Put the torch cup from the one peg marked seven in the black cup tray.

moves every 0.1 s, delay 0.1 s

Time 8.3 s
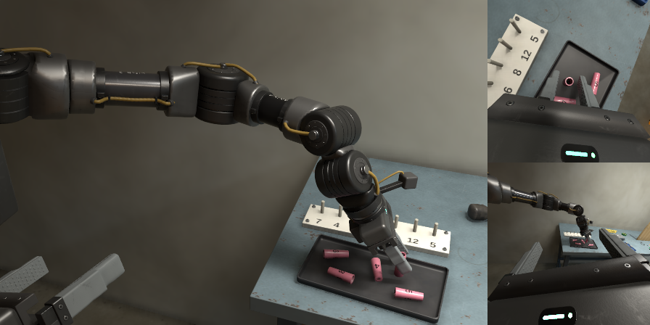C531 R459595359549507587581461457110e395634267 L572668444557582494489500401036e489605493

L480457502
L480454502
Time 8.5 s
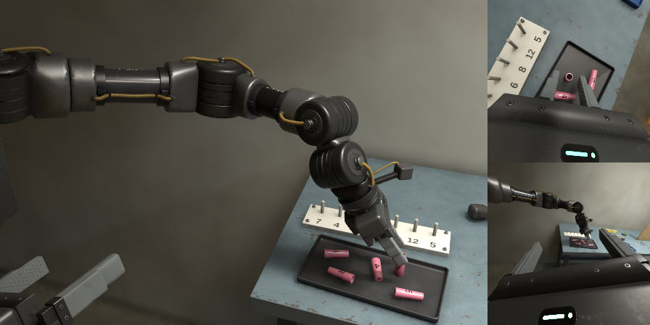C531 R459595359549507587581461457110e395634267 L570663444557582494489500401036e488604494

L482454502
L486461502e500474507
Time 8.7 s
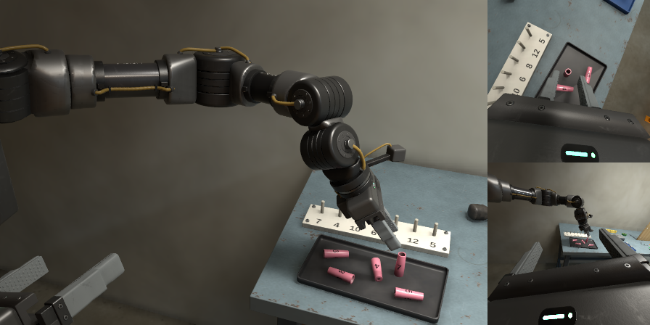C531 R459595359549507587581461457110e395634267 L565652445557582493488500401036e488598498

L489468501e500473504
L494482501e501481502
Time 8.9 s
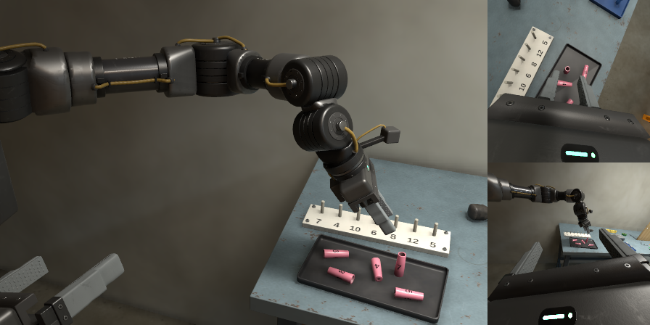C531 R459595359549507587581461457110e395634267 L563646445557582493488500401036e488595498

L497492500
hold
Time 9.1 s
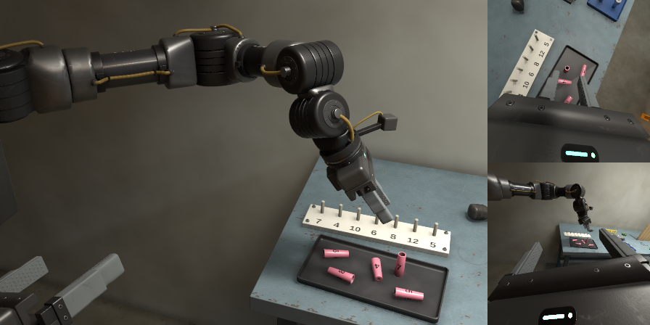C531 R459595359549507587581461457110e395634267 L561642445557582493488500401036e488591499

hold
hold
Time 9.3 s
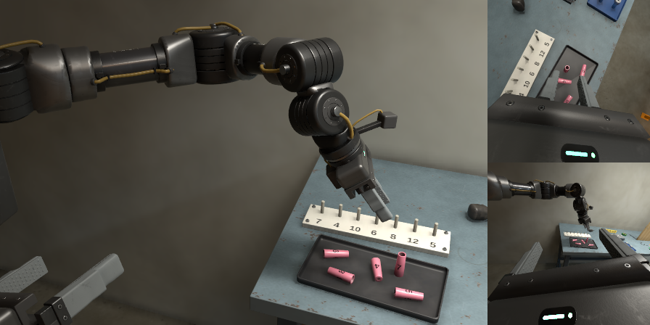C531 R459595359549507587581461457110e395634267 L561642445557582494489500401036e488590499

hold
hold
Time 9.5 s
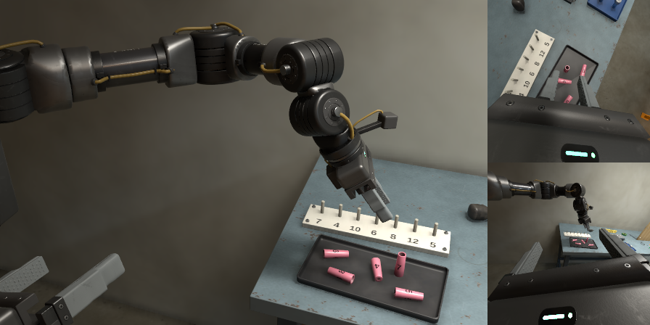C531 R459595359549507587581461457110e395634267 L561642445557582494489500401036e488590499

hold
hold
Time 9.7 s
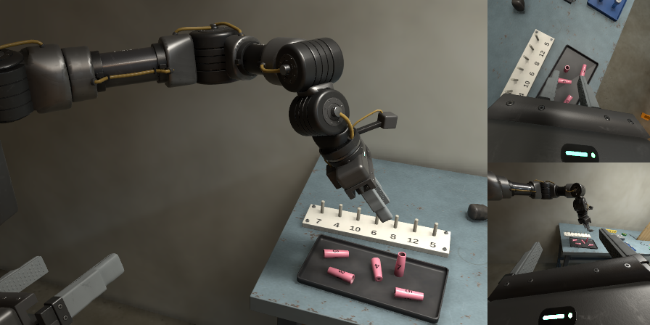C531 R459595359549507587581461457110e395634267 L561642445557582494489500401036e488590499

hold
hold
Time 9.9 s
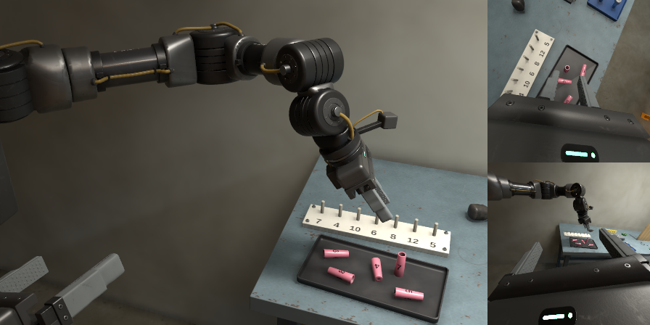C531 R459595359549507587581461457110e395634267 L561642445557582494489500401036e488590499

hold
hold
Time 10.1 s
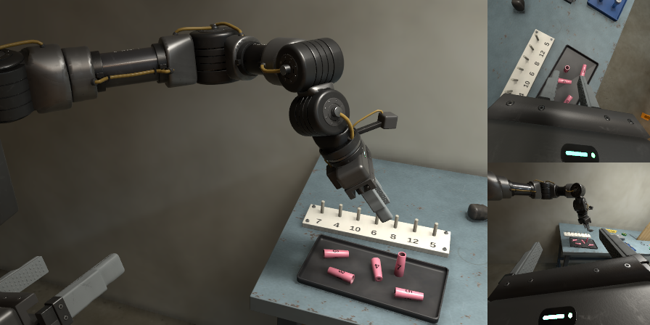C531 R459595359549507587581461457110e395634267 L561642445557582494489500401036e488590499

done
